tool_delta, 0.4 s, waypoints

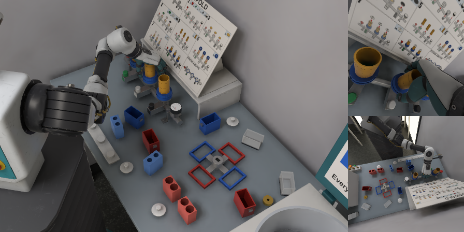R -92 1070 1196, 0 100 -1, 94 0 33, 64, tips 15 7 124, 21 86 126, 4 86 126, -12 87 122, -27 89 109. Base. Camera 1186, 0 74 67, 100 0 0

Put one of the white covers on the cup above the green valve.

R482516400500500493499t500500500i500500500m500500500r500500500l500499500 B500500500
